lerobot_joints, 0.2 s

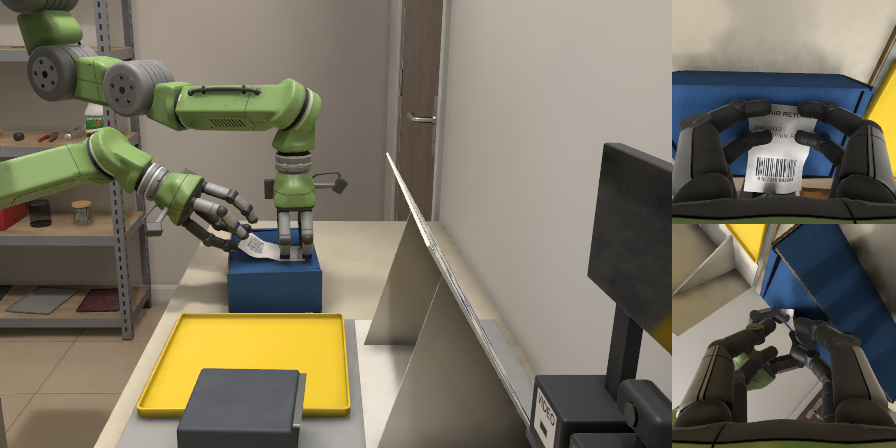R joints -44 -46 49 94 -31 -70 -65, 466 -52 120, 87 -7 -48, -34 62 -71, 19, tips 19 -16 146, 18 19 148, -18 16 146, -18 -16 146. L joints -26 16 55 22 37 -114 158, 553 -34 70, 1 0 -100, 8 -100 0, 24, tips 18 20 129, 18 -20 129, -18 -20 129, -18 20 130. Torso joints 734. Base. Camera 581 -1134 456, 4 96 -29, 100 -3 1
{"right_j1.pos": -44.4, "right_j2.pos": -45.9, "right_j3.pos": 49.4, "right_j4.pos": 93.9, "right_j5.pos": -31.0, "right_j6.pos": -69.7, "right_j7.pos": -64.5, "right_grip.pos": 15, "right_thumb_x.pos": 18.6, "right_thumb_y.pos": -15.8, "right_thumb_z.pos": 146.3, "right_index_x.pos": 18.4, "right_index_y.pos": 19.3, "right_index_z.pos": 148.2, "right_middle_x.pos": -18.4, "right_middle_y.pos": 15.6, "right_middle_z.pos": 146.2, "right_ring_x.pos": -18.4, "right_ring_y.pos": -16.0, "right_ring_z.pos": 146.4, "left_j1.pos": -26.1, "left_j2.pos": 16.3, "left_j3.pos": 54.9, "left_j4.pos": 22.2, "left_j5.pos": 37.4, "left_j6.pos": -113.8, "left_j7.pos": 158.3, "left_grip.pos": 19, "left_thumb_x.pos": 18.2, "left_thumb_y.pos": 20.0, "left_thumb_z.pos": 129.5, "left_index_x.pos": 18.4, "left_index_y.pos": -20.4, "left_index_z.pos": 129.1, "left_middle_x.pos": -18.4, "left_middle_y.pos": -20.3, "left_middle_z.pos": 128.9, "left_ring_x.pos": -18.4, "left_ring_y.pos": 20.3, "left_ring_z.pos": 129.6, "t1.pos": 734.2, "forward.pos": 0.0, "left.pos": 0.0, "turn_left.pos": 0.0}

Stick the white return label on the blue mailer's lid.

{"right_j1.pos": -45.7, "right_j2.pos": -47.6, "right_j3.pos": 49.4, "right_j4.pos": 95.5, "right_j5.pos": -31.3, "right_j6.pos": -71.0, "right_j7.pos": -63.2, "right_grip.pos": 5, "right_thumb_x.pos": 18.6, "right_thumb_y.pos": -15.9, "right_thumb_z.pos": 146.3, "right_index_x.pos": 18.4, "right_index_y.pos": 15.8, "right_index_z.pos": 147.0, "right_middle_x.pos": -18.4, "right_middle_y.pos": 16.0, "right_middle_z.pos": 146.3, "right_ring_x.pos": -18.4, "right_ring_y.pos": -16.2, "right_ring_z.pos": 146.4, "left_j1.pos": -26.1, "left_j2.pos": 16.4, "left_j3.pos": 53.8, "left_j4.pos": 22.1, "left_j5.pos": 37.0, "left_j6.pos": -112.9, "left_j7.pos": 157.9, "left_grip.pos": 21, "left_thumb_x.pos": 18.2, "left_thumb_y.pos": 21.2, "left_thumb_z.pos": 130.7, "left_index_x.pos": 18.4, "left_index_y.pos": -20.8, "left_index_z.pos": 130.8, "left_middle_x.pos": -18.4, "left_middle_y.pos": -21.9, "left_middle_z.pos": 131.5, "left_ring_x.pos": -18.4, "left_ring_y.pos": 21.8, "left_ring_z.pos": 131.1, "t1.pos": 733.5, "forward.pos": 0.0, "left.pos": 0.0, "turn_left.pos": 0.0}
